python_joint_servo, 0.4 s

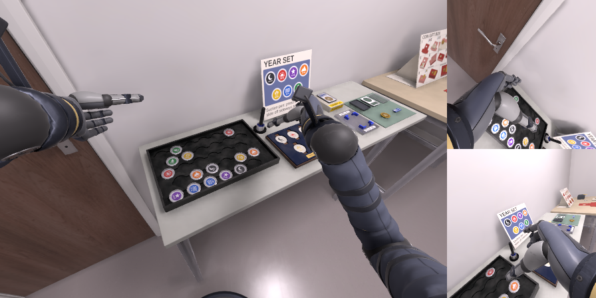R joints 26 31 -16 136 1 -87 88, 556 -225 1121, 72 37 -58, 61 -74 29, 72, tips 15 -12 123, 15 106 124, 6 43 74, -10 40 67, -22 39 60. L joints 77 51 -49 142 -131 108 -12, 490 174 1212, 75 -55 -37, -41 -82 40, 96, tips 15 12 123, 21 -106 124, 4 -106 125, -13 -107 122, -28 -104 102. Torso joints 712. Camera 130 -9 1425, 69 -7 -72, -10 -99 0
right.servo_j([0.456, 0.539, -0.280, 2.376, 0.011, -1.526, 1.544])
right.gripper.move(0.072)
right.move_thumb(0.015, -0.012, 0.123)
right.move_index(0.015, 0.106, 0.124)
right.move_middle(0.006, 0.043, 0.074)
right.move_ring(-0.010, 0.040, 0.067)
right.move_little(-0.022, 0.039, 0.060)
left.servo_j([1.342, 0.888, -0.850, 2.474, -2.295, 1.888, -0.215])
left.gripper.move(0.096)
left.move_thumb(0.015, 0.012, 0.123)
left.move_index(0.021, -0.106, 0.124)
left.move_middle(0.004, -0.106, 0.125)
left.move_ring(-0.013, -0.107, 0.122)
left.move_little(-0.028, -0.104, 0.102)
torso.move(0.712)

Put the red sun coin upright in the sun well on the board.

right.servo_j([0.612, 0.440, -0.621, 2.111, 0.096, -1.114, 1.068])
right.move_middle(0.006, 0.043, 0.075)
right.move_ring(-0.010, 0.040, 0.066)
right.move_little(-0.021, 0.039, 0.060)
left.servo_j([1.342, 0.889, -0.849, 2.474, -2.294, 1.886, -0.215])
